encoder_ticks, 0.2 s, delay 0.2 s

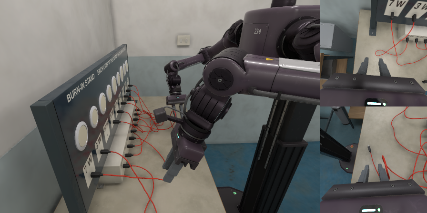R joints 24 59 -43 106 -72 -1 18, 366 -172 125, -10 53 -84, 98 19 0, 26. L joints 41 81 -43 121 -71 -20 121, 466 345 258, 41 0 -91, 0 -100 0, 30. Torso joints 849. Base. Camera 495 669 596, -3 -90 -43, -100 3 -1
2323,2715,1556,3254,1228,2041,2249,26,2511,2975,1557,3420,1244,1816,3430,30,849,0,0,2048

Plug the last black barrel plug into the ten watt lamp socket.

2304,2727,1559,3283,1249,2032,2276,37,2510,2977,1556,3421,1245,1816,3430,30,849,0,0,2048
